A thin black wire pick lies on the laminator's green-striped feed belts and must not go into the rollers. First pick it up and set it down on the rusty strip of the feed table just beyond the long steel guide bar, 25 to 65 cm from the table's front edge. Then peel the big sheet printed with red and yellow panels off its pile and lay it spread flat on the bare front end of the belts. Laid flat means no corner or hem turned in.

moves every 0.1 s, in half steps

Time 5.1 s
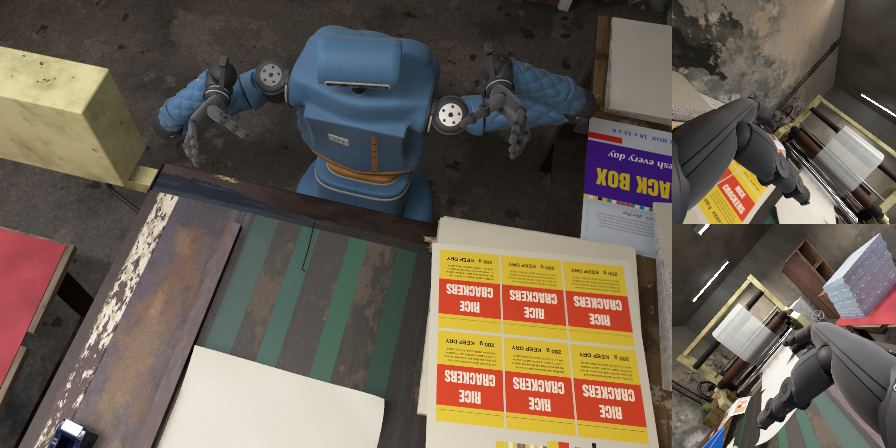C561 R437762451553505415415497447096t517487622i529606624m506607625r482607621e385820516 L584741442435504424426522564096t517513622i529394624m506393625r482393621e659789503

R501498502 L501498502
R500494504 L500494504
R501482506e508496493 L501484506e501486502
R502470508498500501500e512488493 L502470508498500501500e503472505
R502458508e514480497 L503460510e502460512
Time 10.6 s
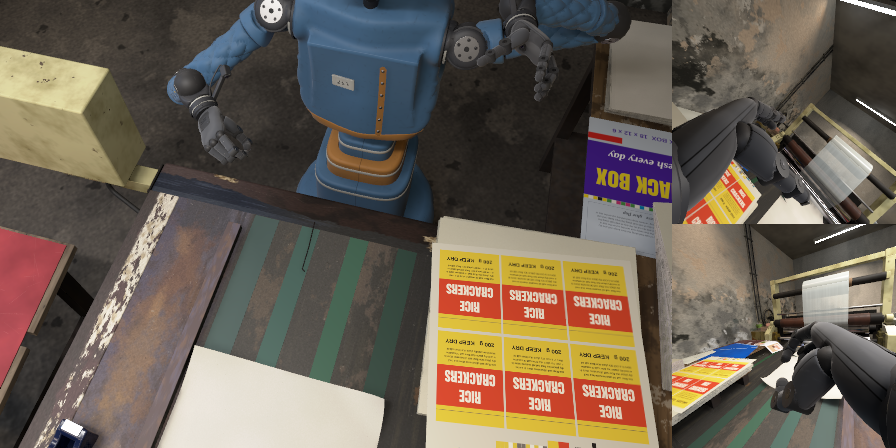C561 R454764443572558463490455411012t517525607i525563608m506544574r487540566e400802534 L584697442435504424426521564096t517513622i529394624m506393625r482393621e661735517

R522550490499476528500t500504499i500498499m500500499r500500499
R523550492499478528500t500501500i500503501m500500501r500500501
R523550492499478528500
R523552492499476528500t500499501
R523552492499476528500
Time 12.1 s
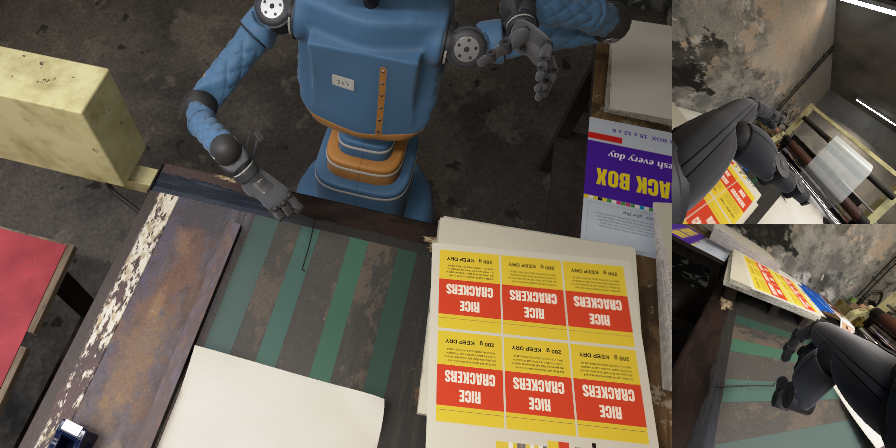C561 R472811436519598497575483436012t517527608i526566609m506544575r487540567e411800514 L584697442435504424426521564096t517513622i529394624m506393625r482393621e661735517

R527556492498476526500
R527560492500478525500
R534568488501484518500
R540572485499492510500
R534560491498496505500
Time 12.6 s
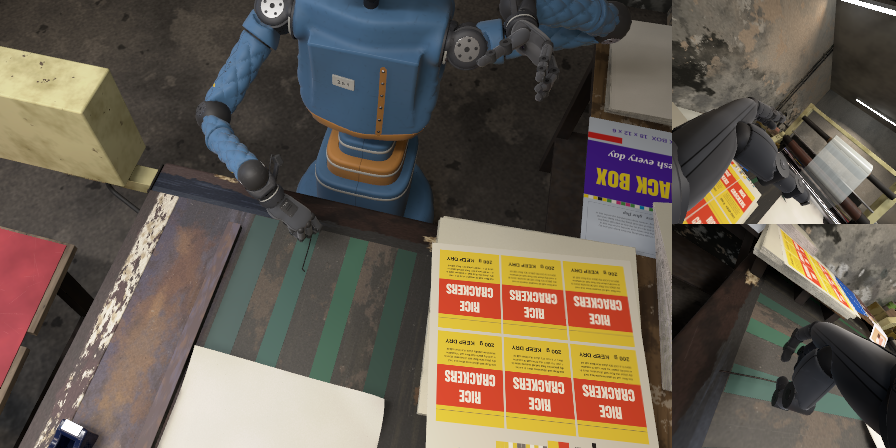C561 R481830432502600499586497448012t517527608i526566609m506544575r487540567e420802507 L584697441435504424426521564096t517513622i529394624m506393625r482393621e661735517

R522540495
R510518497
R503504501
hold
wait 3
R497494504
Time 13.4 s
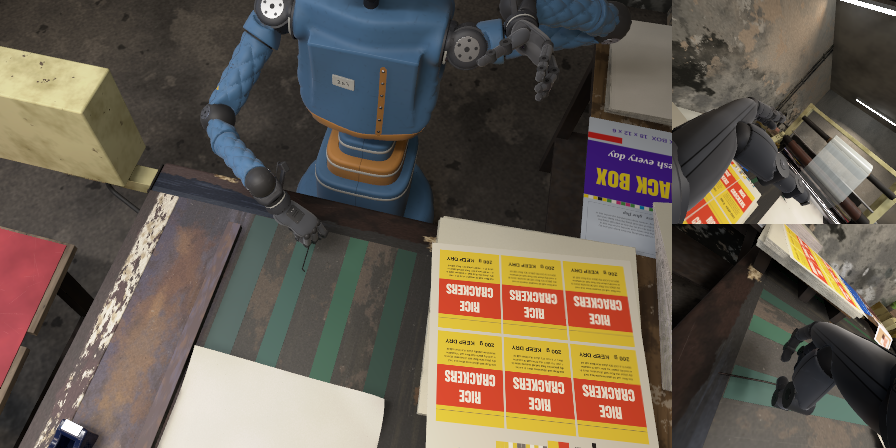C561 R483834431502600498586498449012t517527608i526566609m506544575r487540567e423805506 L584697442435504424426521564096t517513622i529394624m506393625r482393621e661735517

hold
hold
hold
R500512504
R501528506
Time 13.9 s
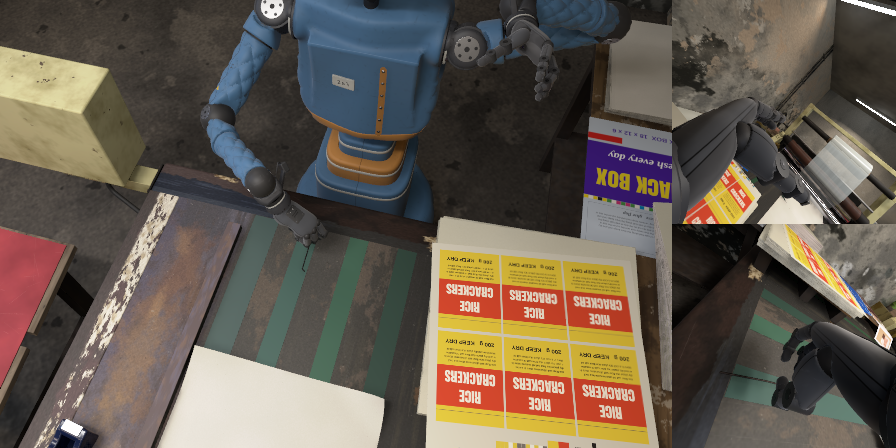C561 R483836432502600498586498449012t517527608i526566609m506544575r487540567e423805507 L584697442435504424426521564096t517513622i529394624m506393625r482393621e661735517

R504544507
R503552505499498498500
R503546505
R500534504
R499526503
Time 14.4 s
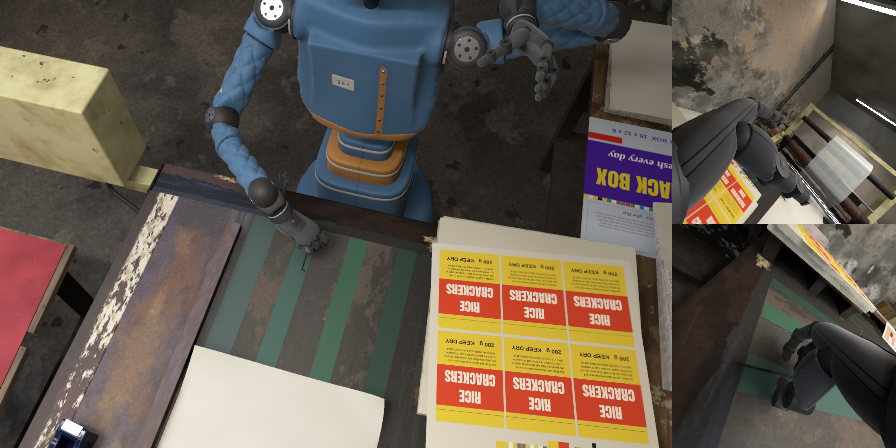C561 R484848433503600498586497449012t517527608i526566609m506544575r487540567e425810510 L584697442435504424426521564096t517513622i529394624m506393625r482393621e661735517

R499520503
R499510503
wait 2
R499502503
R501506502
R501506502
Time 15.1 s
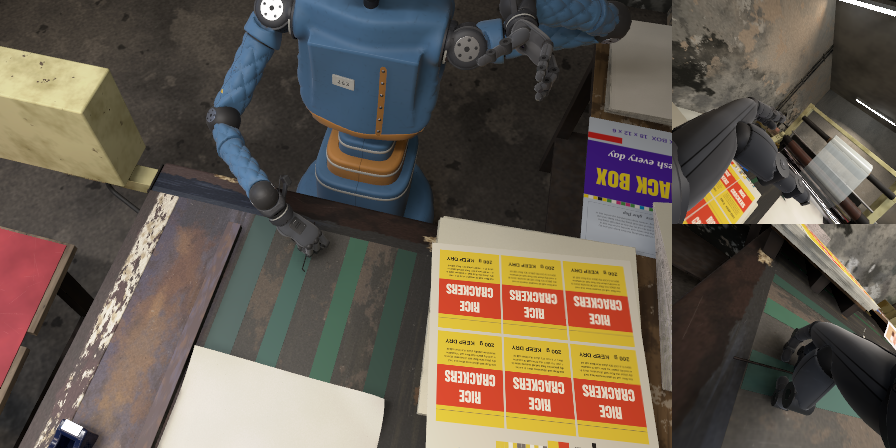C561 R484851433503600498586497449011t518527607i526566609m506544575r487540567e425811510 L584696442435504424426522564096t517513622i529394624m506393625r482393621e661735517

hold
Rt499499501
hold
Rt500502501i500497500
R499504503t500504501i500495500
R499502503
Ri500495500
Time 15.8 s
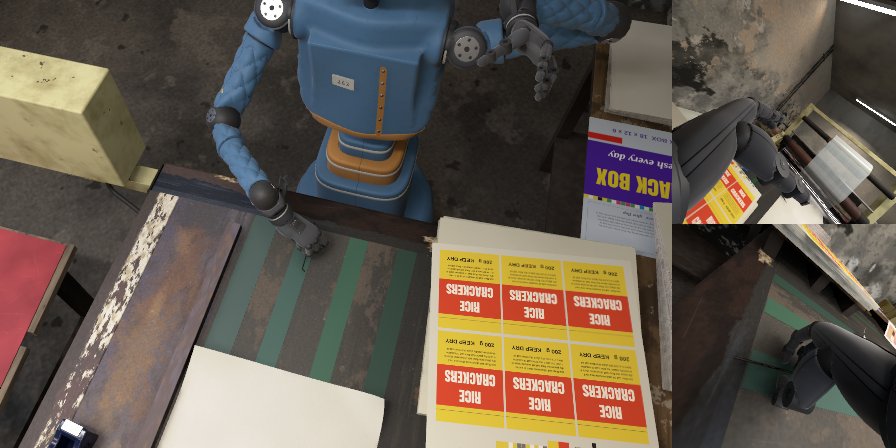C561 R484851433502600498586497449008t518529607i525562609m506544575r487540567e425811510 L584697442435504424426521564096t517513622i529394624m506393625r482393621e661735517

Rt500503500i500495500
Ri500495500
Rt500503500i500495500
Ri500495500
Rt500503501i500495500
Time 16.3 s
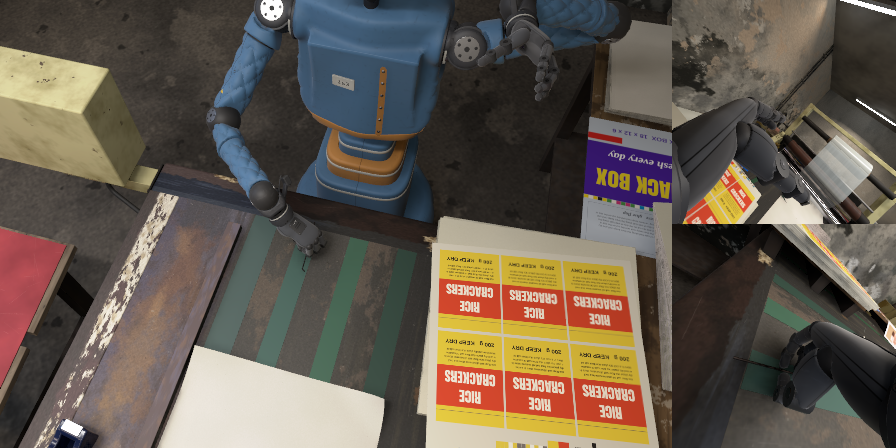C561 R484851432503600498586497449001t518532607i525555609m506544575r487540567e425811510 L584697442435504424426521564096t517513622i529394624m506393625r482393621e661735517

Rt500504501i500496500
Rt500504501
Rt500504500
Rt500504500
Rt500499500
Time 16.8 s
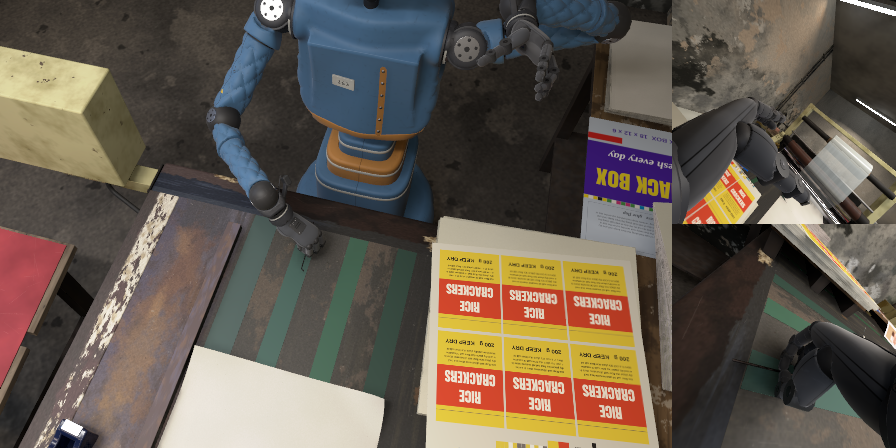C561 R484851432503600498586497449000t518537607i524551609m506544575r487540567e425811510 L584697442435504424426521564096t517513622i529394623m506393625r482393621e661735517

Rt500501499i500497498m500500499r500500499
Rt500503498i499495497m500500497r500500497
R499500503t501505498i500494497
R499492503m500500497r500500497
R499482503t501504499i500496498m500500497r500500497
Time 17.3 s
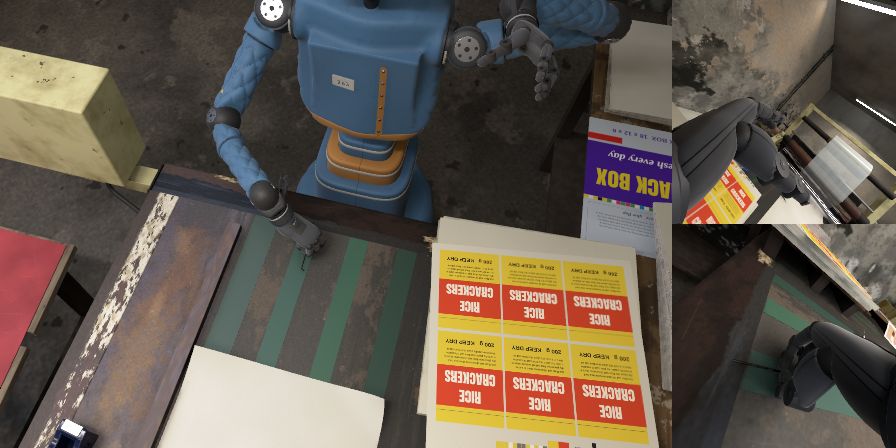C561 R484851433503600498586497449000t517537607i524550609m506544572r487540564e425811510 L584697441435504424426521564096t517513622i529394624m506393625r482393621e661735517

R499468503t501503499i500497498m500500497r500500497
R499458503m500500497r500500497
R498446501
R498438501r500501499
R499446503
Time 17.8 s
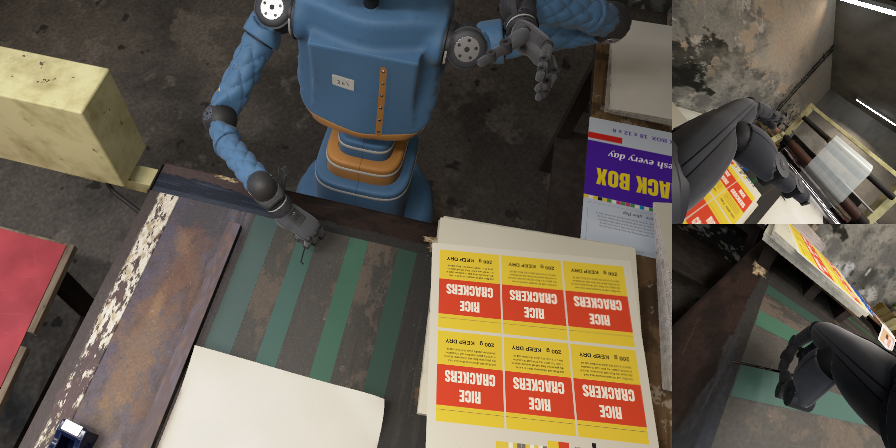C561 R484839433503600498586497449000t517537607i524550609m506544568r487541560e424807508 L584697442435504424426521564096t517513622i529394624m506393625r482393621e661735517

R499462503
R499480503
hold
hold
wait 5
R488498500500504500500 L501510490500500496500
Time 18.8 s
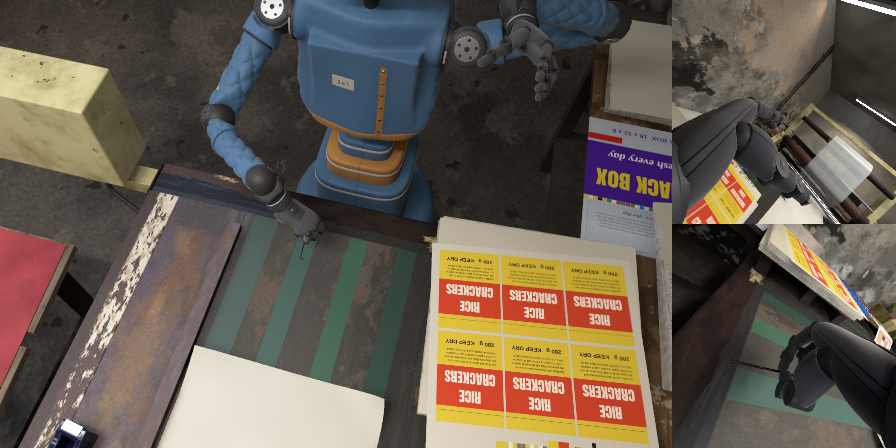C561 R484834433503600498586497449000t517537607i524550609m506544568r487541560e423805507 L584697442435504424426521564096t517513622i529394624m506393625r482393621e661735517

R472498495500508500500 L503528473502502492500
R456496490500512500500 L505546454504504486500
R443496488500516500500 L506558440504504482500
R430496484500522500500 L506566433503504480500
R424496482500524500500 L508568432505504479500
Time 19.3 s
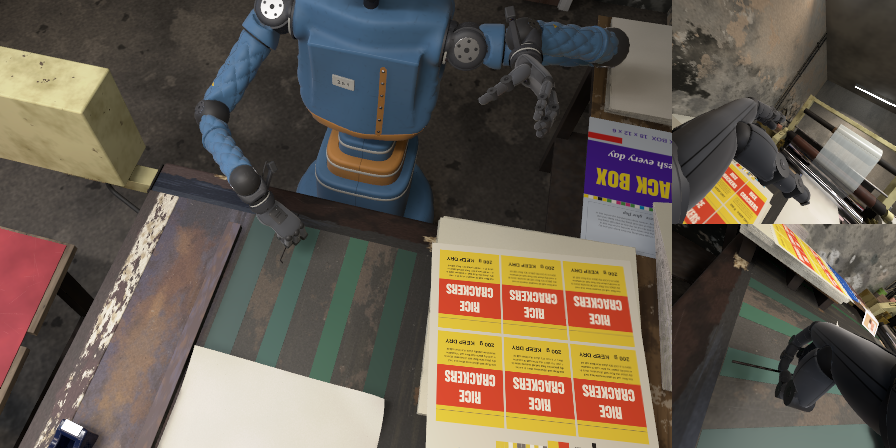C561 R471834429502600498578497438000t517537607i524550609m506544568r487541560e418804510 L585711427434516426432529567096t517513622i529394623m506393625r482393621e662748507

R422494483500522500500 L508568432505504479500
R423496485500522500500 L508570432506504478500
R424496482500524500500 L510570431506504474500
R424496482498524501500 L509568433507506471500e500478504
R424494482498522501500 L509566438508506468500e498438513
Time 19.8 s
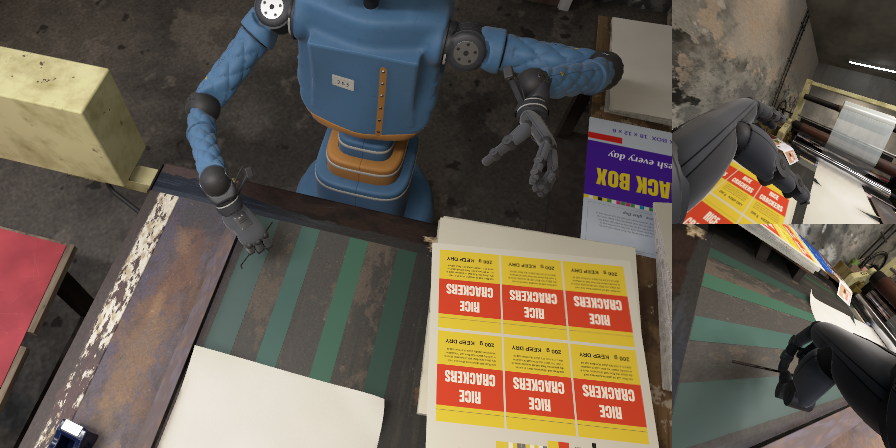C561 R450833424502600498563497422000t517537607i524550609m506544568r487541560e412802514 L588731407437535431444540572096t517513622i529394623m506393625r482393621e662755501

R422496483501522502500 L508560443507506467500e490412510
R422496483500524500500 L505550451509508466500
R422496483500524500500 L503544460509508466500
R424494482500522500500 L501536465509506466500
R426494481498522501500 L502532470509506466500
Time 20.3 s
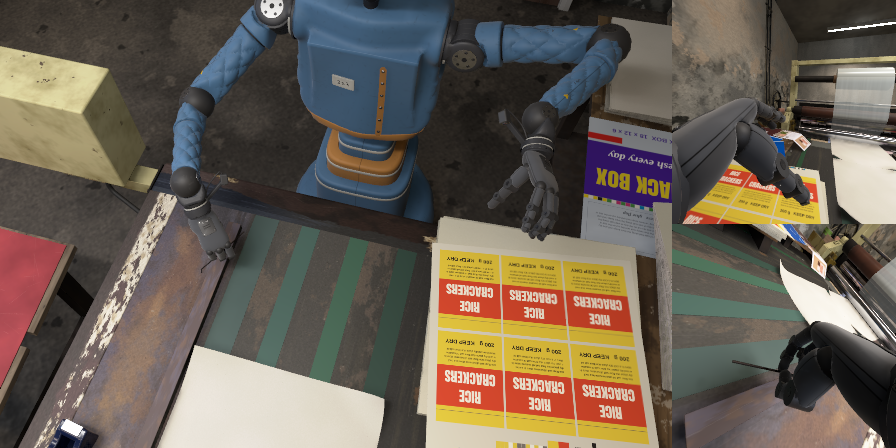C561 R429833418502600498544498410000t517537607i524550609m506544568r487541560e409798515 L589747393448560439464549579096t517513622i529394623m506393625r482393621e657735501

R424496482499524503500 L499530473509506466500
R423498485501524502500 L499532473509506466500
R425496484500522500500 L501532472509508466500
R425500484498522501500 L503532471510506467500
R432518487498520501500 L501530472507506467500
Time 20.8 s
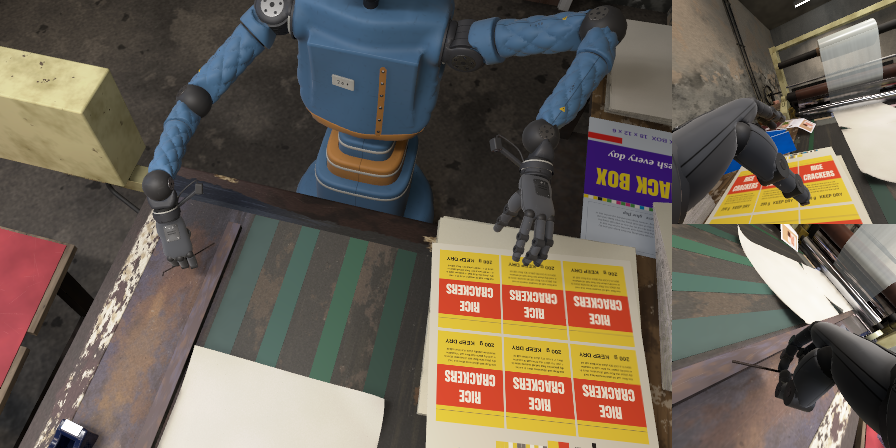C561 R407833413501600498523498403000t517537607i524550609m506544568r487541560e409794513 L590758385467579448486550585096t517513622i529394623m506393625r482393621e645718495

R442536493498514501500 L499532473507508467500
R460552502 L500534470509506466500
R473556505501502502500 L500532470509506466500
R483550507501502502500 L499532473509508466500e433474457
R492536507 L501534472509506466500e437486455
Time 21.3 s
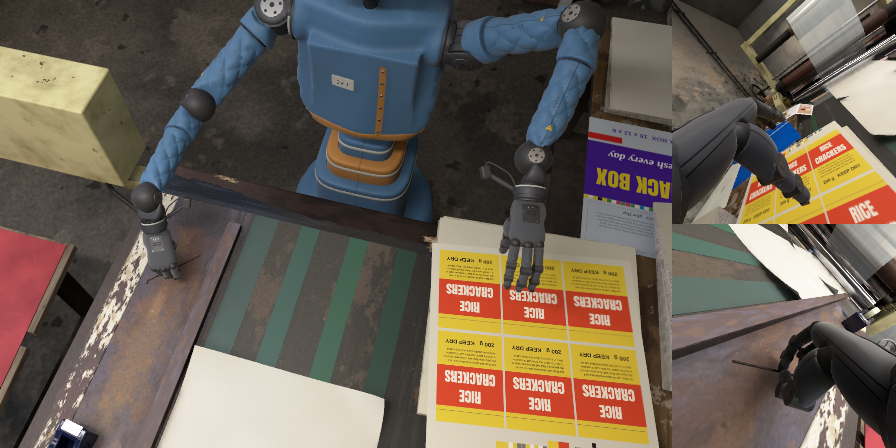C561 R397846412500600498517498401000t517537607i524550609m506544568r487541560e412796510 L591769376492590457509544589096t517513622i529394623m506393625r482393621e628708485

R498524505 L501534472507506467500e436494453
R502516504 L500534470507508467500e441502455
R501506502 L498534471507508467500e459518454
L498534471509506466500e472530454
L501536472509506466500e479538452
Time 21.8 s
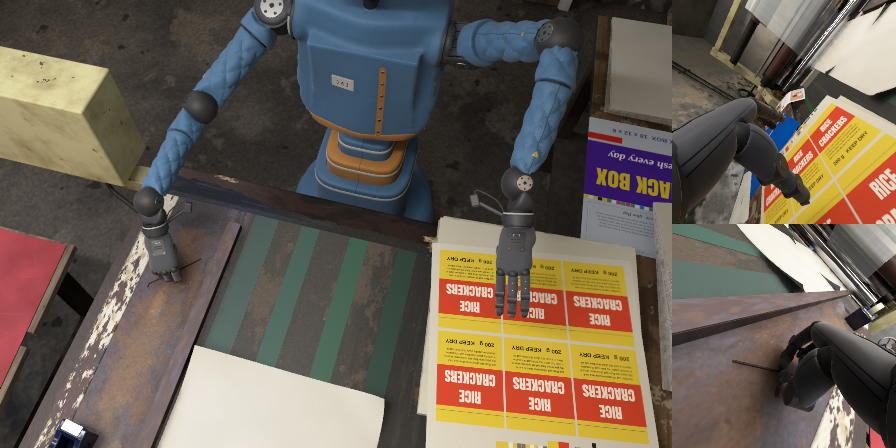C561 R396851413500600498517498401000t517537607i524550609m506544568r487541560e413797510 L592779368519591464527531591096t517513622i529394623m506393625r482393621e616710474

L500536470508508464500e481544453
L501540465507508467500e480554447
L503546455506506469500e478566444
L505550443505504479500e480586438
L509552433501504490500e482598442
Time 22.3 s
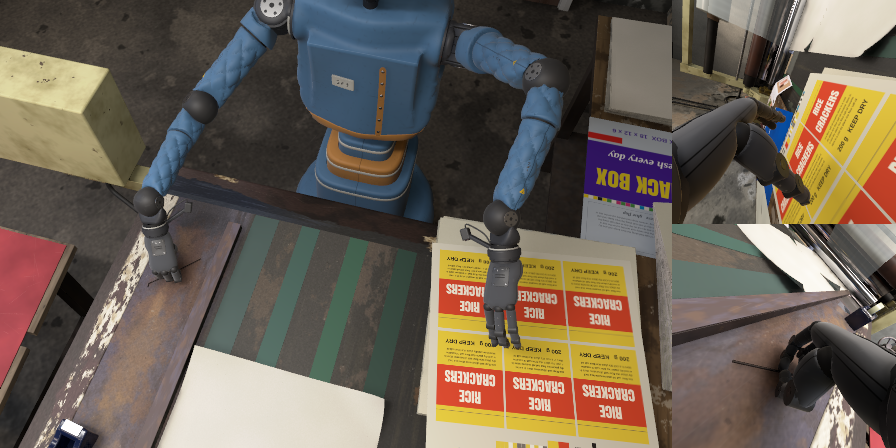C561 R396851413500600498517498401000t517537607i524550609m506544568r487541560e413797510 L592792356542585468539514591096t517513622i529394623m506393625r482393621e611725460

L510540444e485586456
L508524464e485562469
L505508484e488532486
Le493516492
Rt501502500i500496497r500500501
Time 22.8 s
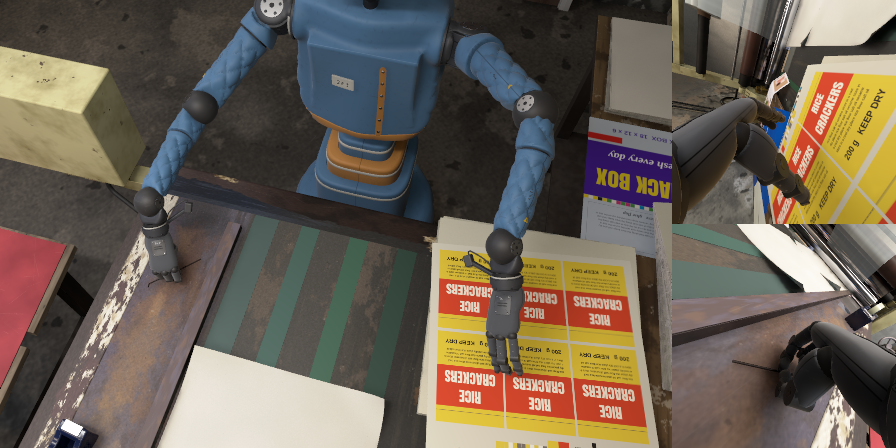C561 R396851413500600498517498401000t517537607i524550609m506544568r487541560e413797510 L594799346543584468540514590096t517513622i529394623m506393625r482393621e609738454

hold
hold
hold
R504496503 L500494504
hold
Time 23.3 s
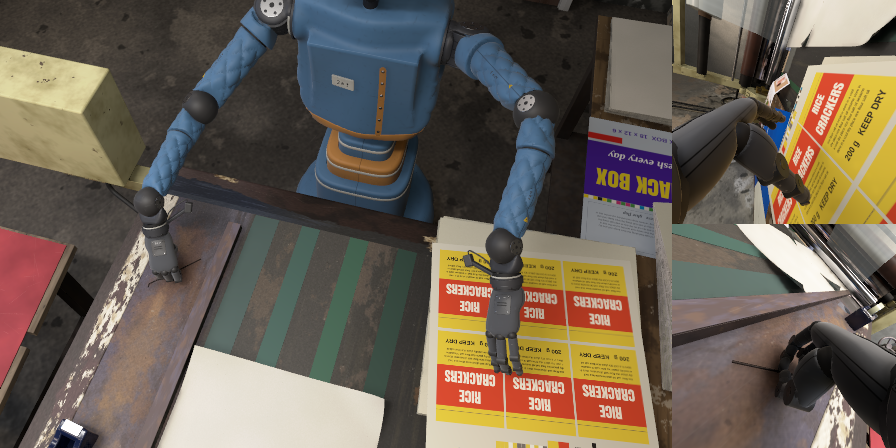C561 R396851413500600498517498401000t518536607i524550609m506544568r487541561e413797510 L594798346543584468540514590096t517513622i529394623m506393625r482393621e609738454

L501494506
R502496504
L500496504
hold
R500496504t501501500i500498498
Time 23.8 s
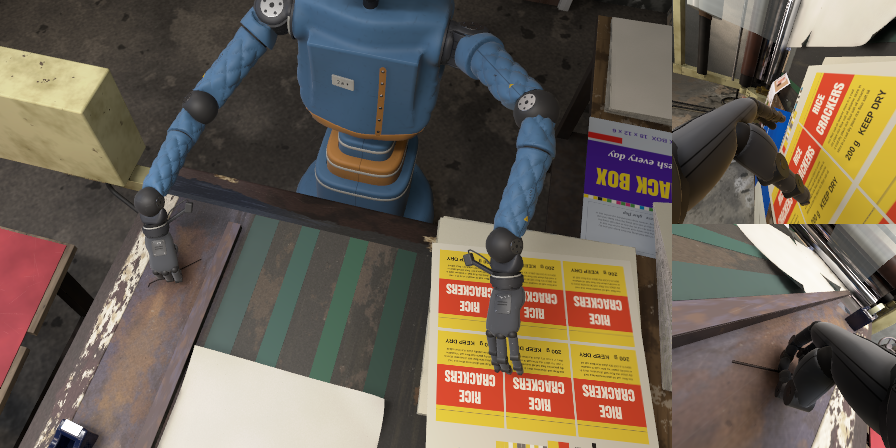C561 R396851413500600498517498401000t518536607i524550609m506544568r487541561e413797510 L594798346543584468540514590096t517513622i529394623m506393625r482393621e610738454

R500496504499500498500t500501500i500499500
R501496506t500499500i500501500
Rt500498500i500502500
Rt500497500i500503500
Rt500497500i500504500
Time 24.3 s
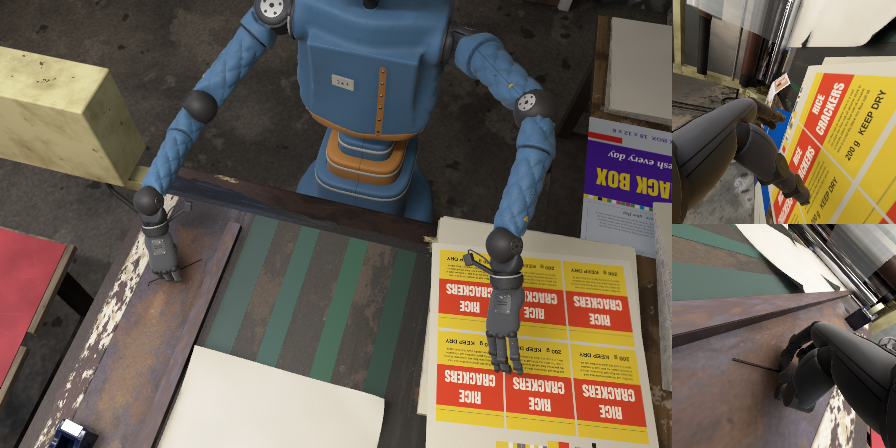C561 R396851413501600498517498401000t517534607i524553609m506544568r487541561e412797511 L594798346543584468540514590096t517513622i529394623m506393625r482393621e610738454

Rt500491502i501511500m500500503r500499503
Rt500490501i501513500m500500505r500499504
R501490502t500493501m500500505r500499505
R502474504t500497499m500500504r500500503
R504454503497498499500t500501499r500500502
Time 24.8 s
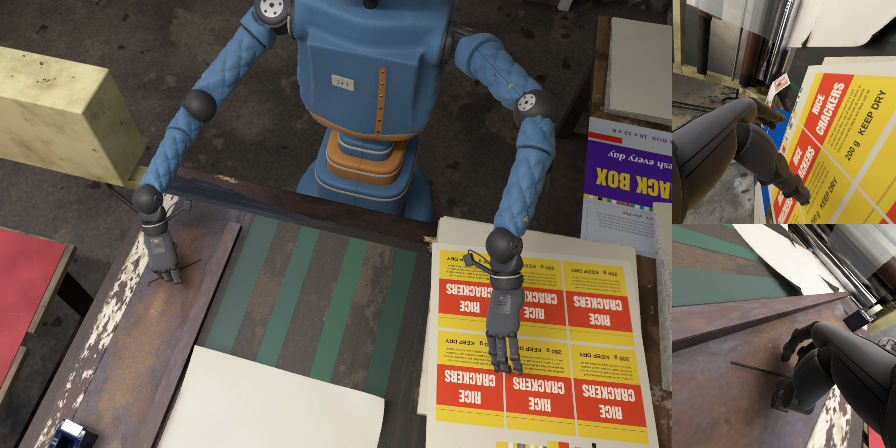C561 R397847413501600497517497401013t517525608i526566609m506544574r487540566e412797511 L594798346543584468540514590096t517513622i529394623m506393625r482393621e610738454

R508438502497496499500e484480504
R520430503495492498500t500501500m500500501 L500504504500498500500
R542436502488484495500 L500522504
R560448501482478492500 L500540504
R564454501481474490500 L502556504
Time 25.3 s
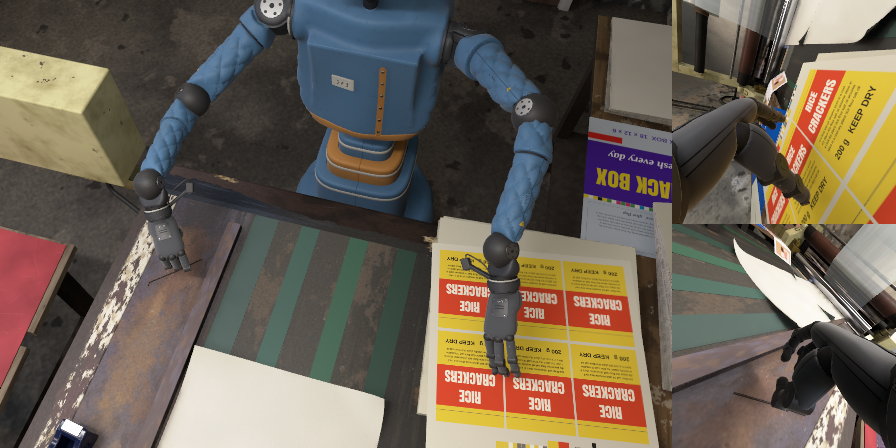C561 R407831412506599487530486406012t518526607i526566609m506544575r487540566e407796515 L594805346543584468540514591096t517513622i529394623m506393625r482393621e609740453

R563454502481474490500 L502560504
R560458501482476492500 L500548504500500500500
R553464501485480493500 L501534506
R539472501488484495500 L501526506
R524482503494490497500 L500518504
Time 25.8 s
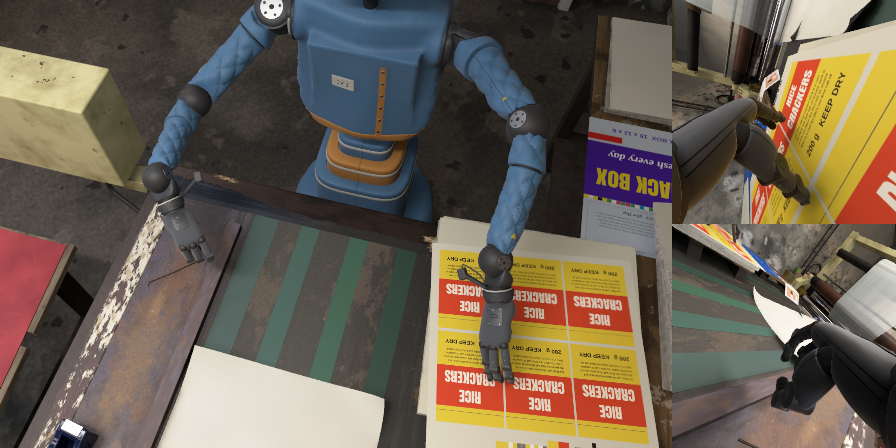C561 R421822412515596475546471416012t518526607i526566609m506544575r487540566e407798517 L594817347543584468540514591096t517513622i529394623m506393625r482393621e607746451

hold
R503496501
L502500504
hold
Rt500500501i500501501 Lt502500500
Rt500496505i500507508m500500508r500500503
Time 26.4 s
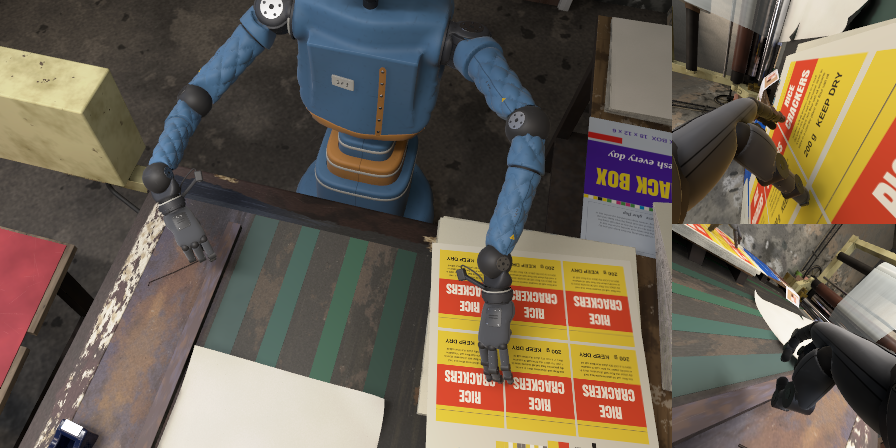C561 R422822411516595475547470417012t517526608i526566609m506544575r487540566e408798517 L594817347543584469540513591096t516513622i529394623m506393625r482393621e607747451

Rt499483514i502521515m500509528r500499519
Rt499469514i503533513m500537545r499521546
Rt500471509i503529505m500560538r496555550 Lt503500500
Rt500478500i501515499m500545520r495560533
Rt501489498i501506498m500526502r496545508
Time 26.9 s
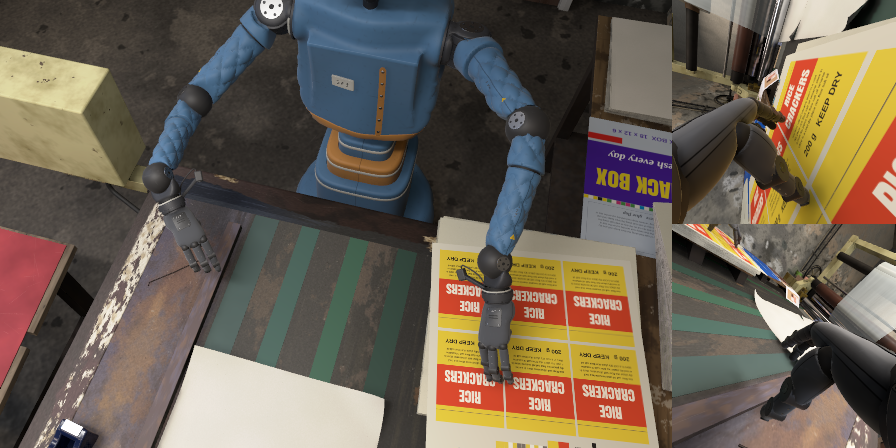C561 R422822411516595475546470417090t517493623i529603624m506595625r484586623e408798517 L594817347544584469540513591096t516513621i529394623m506393625r482393621e607747451

Rm500512499r498518498 Lt503499501
Rt500498500r499509498
Rm500504500
Lt503499500
hold
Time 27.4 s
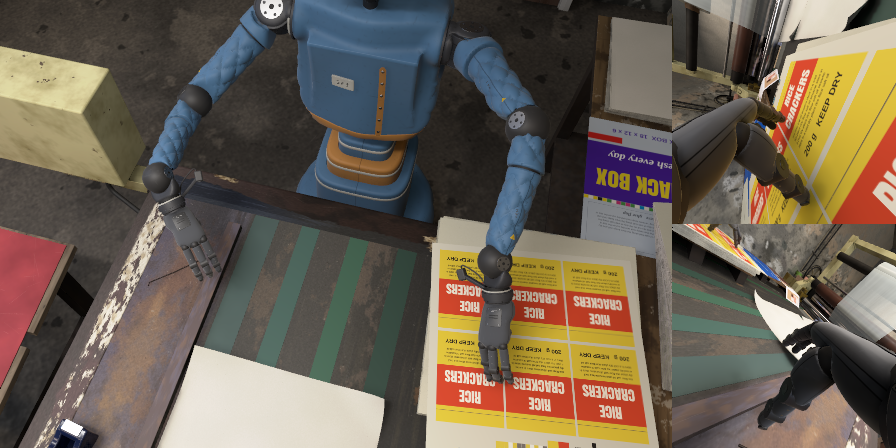C561 R422822411516595475546470417096t517487622i529606623m506607624r482607621e408798517 L594817347544584469540513591096t516513622i529394623m506393625r482393621e607747451

L502502504
L499506503t503499500
L499508503
Lt504498501
Lt505497501
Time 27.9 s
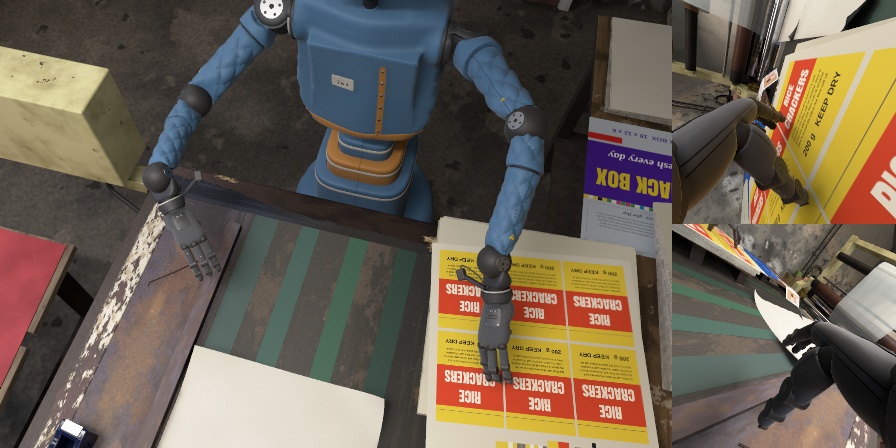C561 R421822412516595475546470417096t517487622i529606623m506607624r482607621e408798517 L594817347544584469540513591096t515513621i529394623m506393625r482393621e607747451

Lt506496501
Lt506495501
Lt507495502
hold
Lt507496501
